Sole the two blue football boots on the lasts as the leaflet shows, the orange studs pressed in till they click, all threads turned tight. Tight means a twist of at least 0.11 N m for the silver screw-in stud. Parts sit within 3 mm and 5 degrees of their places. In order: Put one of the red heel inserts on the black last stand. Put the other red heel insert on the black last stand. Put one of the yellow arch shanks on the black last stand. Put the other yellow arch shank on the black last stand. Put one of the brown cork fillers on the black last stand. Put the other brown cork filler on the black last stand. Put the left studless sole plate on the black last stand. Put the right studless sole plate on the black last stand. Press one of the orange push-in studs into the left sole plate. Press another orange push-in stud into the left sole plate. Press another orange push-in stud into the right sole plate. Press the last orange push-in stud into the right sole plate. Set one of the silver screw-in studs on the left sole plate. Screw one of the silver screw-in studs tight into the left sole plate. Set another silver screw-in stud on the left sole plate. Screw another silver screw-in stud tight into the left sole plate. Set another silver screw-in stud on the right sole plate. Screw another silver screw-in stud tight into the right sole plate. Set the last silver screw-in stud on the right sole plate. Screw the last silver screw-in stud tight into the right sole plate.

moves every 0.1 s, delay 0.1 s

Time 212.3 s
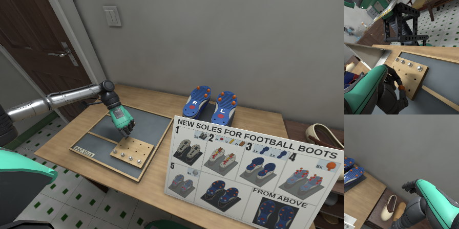C545 R613503299500600500535500594096t515488623i521606624m504606625r487607622l472604602e604488199 L438623341500600501439499579003t518467606i518441608m506457567r491460559l479460554e392552292 E520539

L514492508500485500500
L519491511500483500500t500497499i501507497m500499498r500499499l500499498
L522490512500482499500t500499500i501505498e502496503
L522490513500481499500m500499500r500499500l501500500
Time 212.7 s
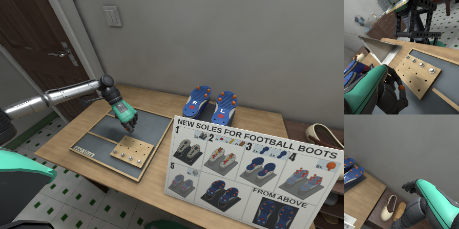C545 R613503299500600500535500594096t515488623i521606624m504606625r487607622l472604602e604488199 L443619345499600501425499566003t518467606i518441608m506456564r490459557l478459552e392551292 E520539

L521489513500481500500m500500502r500499501
L521490512500481500500t499498499i501505497
L522490512501481500500t499497498m500500501
L522490512501482500500i501506496m500500499r500500499
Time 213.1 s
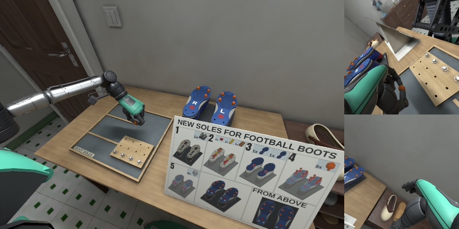C545 R613503299500600500535500594096t515488623i521606624m504606625r487607622l472604602e604488199 L453615350499600500409500542004t518467607i518441608m506456565r490458558l479459552e393550293 E520539

L522490512500482499500r500499499l500500499
L522490513500481499500t500496498i501507496m500499498r500499498
L521490513501481500500
L521490512501481500500l500499499
